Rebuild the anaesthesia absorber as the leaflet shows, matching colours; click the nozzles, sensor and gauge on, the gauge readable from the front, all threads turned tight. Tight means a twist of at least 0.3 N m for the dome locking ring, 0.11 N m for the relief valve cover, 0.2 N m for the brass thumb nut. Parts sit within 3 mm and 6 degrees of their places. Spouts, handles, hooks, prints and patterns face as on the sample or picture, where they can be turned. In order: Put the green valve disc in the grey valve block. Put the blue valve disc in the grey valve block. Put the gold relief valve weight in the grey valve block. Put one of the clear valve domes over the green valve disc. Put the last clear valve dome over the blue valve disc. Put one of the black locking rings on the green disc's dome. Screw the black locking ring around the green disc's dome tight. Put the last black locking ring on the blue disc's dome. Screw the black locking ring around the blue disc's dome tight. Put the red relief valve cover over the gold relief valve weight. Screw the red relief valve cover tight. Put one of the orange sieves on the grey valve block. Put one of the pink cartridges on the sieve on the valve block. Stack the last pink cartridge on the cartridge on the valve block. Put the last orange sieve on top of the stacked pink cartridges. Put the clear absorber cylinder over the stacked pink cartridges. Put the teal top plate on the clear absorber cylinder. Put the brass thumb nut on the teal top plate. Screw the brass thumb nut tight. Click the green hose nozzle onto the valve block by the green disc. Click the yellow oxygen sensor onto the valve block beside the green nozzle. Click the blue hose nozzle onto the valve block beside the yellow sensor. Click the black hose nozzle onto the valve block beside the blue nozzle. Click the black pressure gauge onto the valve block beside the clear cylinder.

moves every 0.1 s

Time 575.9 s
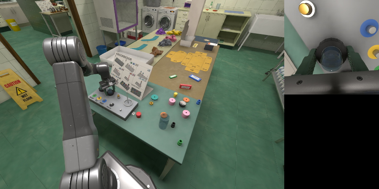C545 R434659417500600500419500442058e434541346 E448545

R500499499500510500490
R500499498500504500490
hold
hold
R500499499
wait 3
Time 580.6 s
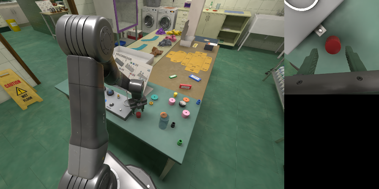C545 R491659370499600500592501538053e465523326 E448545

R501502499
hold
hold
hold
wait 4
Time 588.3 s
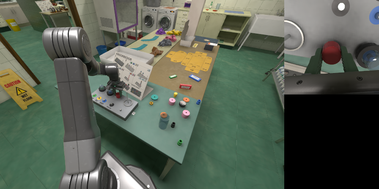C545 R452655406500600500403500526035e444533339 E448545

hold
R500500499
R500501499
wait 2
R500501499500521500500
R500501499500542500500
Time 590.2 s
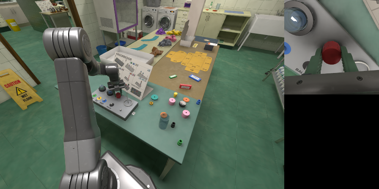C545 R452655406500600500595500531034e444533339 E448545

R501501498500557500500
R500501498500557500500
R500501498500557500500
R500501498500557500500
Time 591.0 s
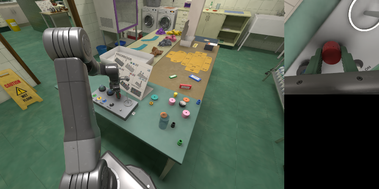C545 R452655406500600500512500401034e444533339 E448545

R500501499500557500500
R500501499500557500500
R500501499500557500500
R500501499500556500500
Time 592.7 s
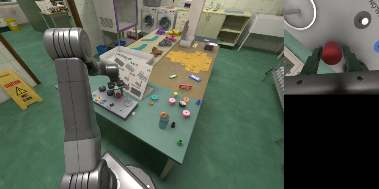C545 R452656406500600500406500466045e444533339 E448545

R500497498500446500500
R500498499500444500500
R500499499500444501500
R500499499500444501500
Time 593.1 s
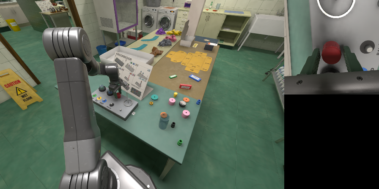C545 R452655406500600500458500409045e444533339 E448545

R500499499500444500500
R500499499500444500500
R500500499500444500500
R501500499500444500500
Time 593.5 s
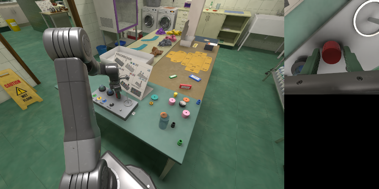C545 R452655406500600500548500412045e444533339 E448545

R500499498500444500500
R500499498500444500500
R500499499500443500500
R500499499500443500500
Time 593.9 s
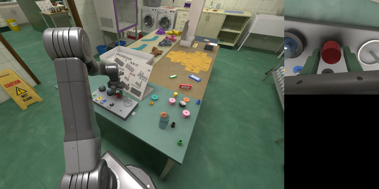C545 R452655406500600500594500466045e444533339 E448545

R500499499500444500500
R500499499500444500500
R500499499500444500500
R500499499500444500500
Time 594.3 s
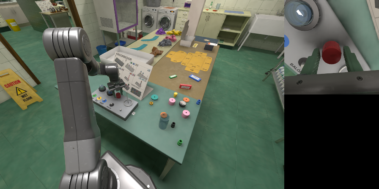C545 R452655406500600500583500556045e444533339 E448545

R500499499500444500500
R500499499500444500500
R500499499500444500500
R500499498500444500500
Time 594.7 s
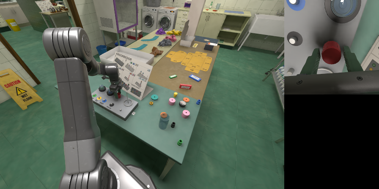C545 R452655406500600500515500599045e444533339 E448545

R500499498500444500500
R500499499500444501500
R500499499500443501500
R501500499500444500500
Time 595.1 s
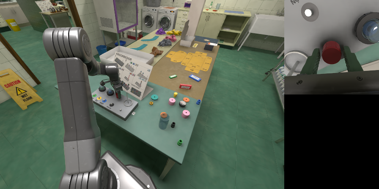C545 R452655406500600500437500578045e444533339 E448545

R500499499501444500500
R500499499501448500460
R500499499500467500460
R500499499500487500460
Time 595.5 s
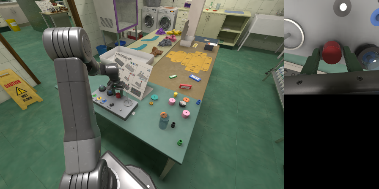C545 R452655406500600500402500520045e444533339 E448545

hold
R500499498500500500461
hold
hold
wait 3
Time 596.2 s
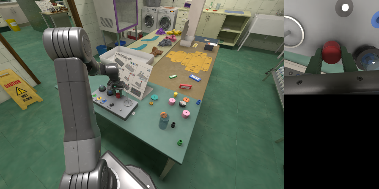C545 R452655406500600500402500518034e444533339 E448545

R500499498500517500500
R500499498500534500500
R500499498500546500500
R500499498500553500500
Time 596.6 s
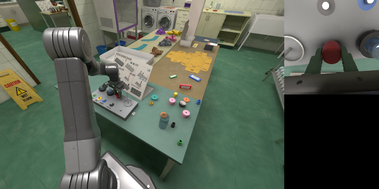C545 R452655406500600500417500556034e444533339 E448545

R500499498500556500500
R500499498500557500500
R500499498500557500500
R500499499500557500500
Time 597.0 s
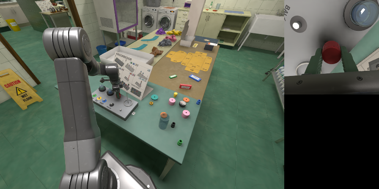C545 R452655406500600500495500600034e444533339 E448545

R500499499500557500500
R500499499500556500500
R500499499500556500500
R500499499500556500500
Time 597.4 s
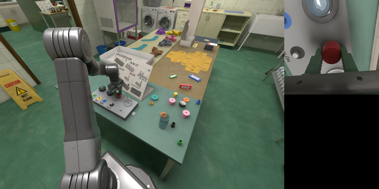C545 R452655406500600500571500571034e444533339 E448545

R500499499500556500500
R500499499500556500500
R500499499500557500500
R500499499500557500500
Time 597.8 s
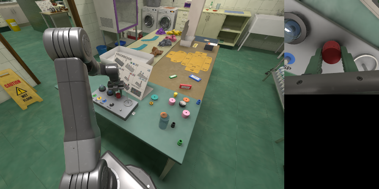C545 R452655406500600500600500506034e444533339 E448545

R500499499500556500500
R500499499500556500500
R500499499500556500500
R501499499500556500500
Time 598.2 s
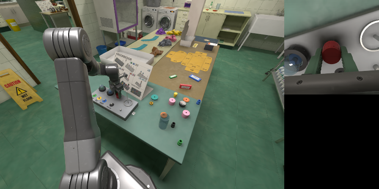C545 R452655406500600500564500423034e444533339 E448545

R501499499500556500500
R501499499500556500500
R501499499500556500500
R501499499500557500500
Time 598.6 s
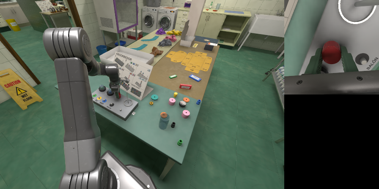C545 R452655406500600500487500401034e444533339 E448545

R501499499500557500500
R500499498500555500500
R500499498500549500500
R500499498500540500500
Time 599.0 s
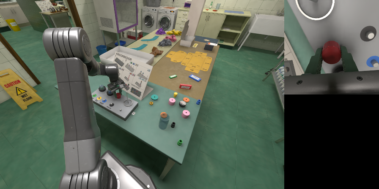C545 R452655406500600500422500437034e444533339 E448545

R501499498500524500500
hold
hold
hold
R500499498500500500511
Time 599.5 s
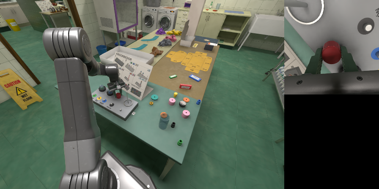C545 R452655406500600500414500449034e444533339 E448545

hold
hold
hold
hold
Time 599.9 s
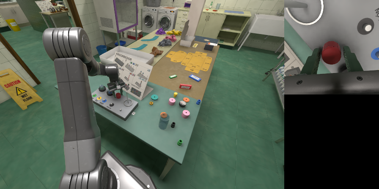C545 R452655406500600500414500449045e444533339 E448545

hold
R501499499500487500500
R501499499500465500500
R500499499500450500500
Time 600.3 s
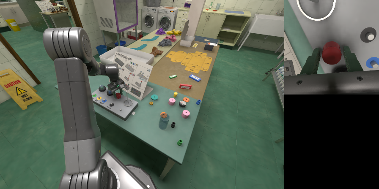C545 R452655406500600500435500424045e444533339 E448545

R499499499500445500500
R500499499500444500500
R500500499500443500500
R500500499500444500500
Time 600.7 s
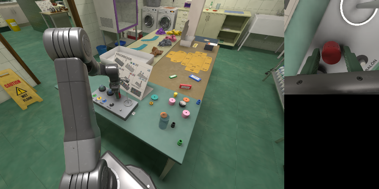C545 R452655406500600500512500401045e444533339 E448545

R500499499500444500500
R500499499500444500500
R500499499500444500500
R500499498500444500500
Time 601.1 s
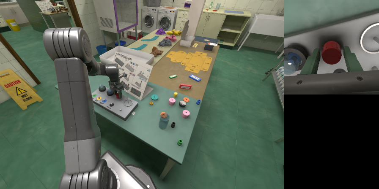C545 R452655406500600500575500434045e444533339 E448545

R500499498500443500500
R500499499500443500500
R500499499500444500500
R500499499500444500500
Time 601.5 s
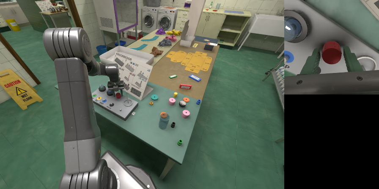C545 R452655406500600500598500521045e444533339 E448545

R501499499500444500500
R501499499500444500500
R500499499500444500500
R499499499500444500500
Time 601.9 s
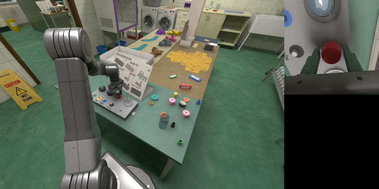C545 R452655406500600500559500581045e444533339 E448545

R500499498500444500500
R500499498501444500500
R500499499501444500500
R500499499500444500500
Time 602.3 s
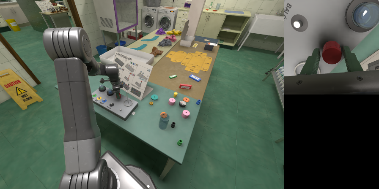C545 R452655406500600500470500596045e444533339 E448545

R500499499500443500500
R500499499500443500500
R500499499500444500500
R500500499500457500500
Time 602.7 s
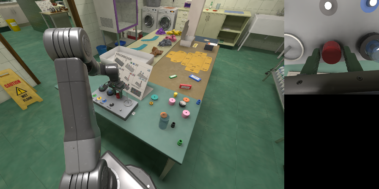C545 R452655406500600500414500551045e444533339 E448545

R500500499500479500500
R500499498501494500500
hold
R500499499500500500460
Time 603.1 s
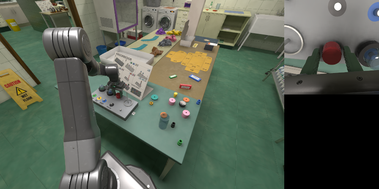C545 R452655406500600500406500534045e444533339 E448545

R500499500500500500460
R500499499500501500460
hold
R500499499500500500500
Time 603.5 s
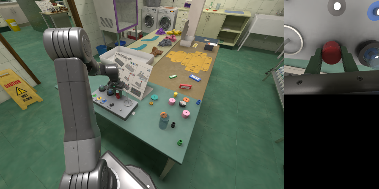C545 R452655406500600500406500535035e444533339 E448545

R500499499500500500465
hold
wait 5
R500499499500516500500
R500499499500533500500
